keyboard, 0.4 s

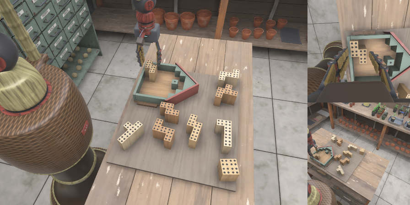R -57 671 762, 0 100 1, 97 0 -25, 63. Base. Camera 1646, -5 78 62, 100 6 0

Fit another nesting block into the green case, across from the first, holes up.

> a20 r8 s86 e8 z5
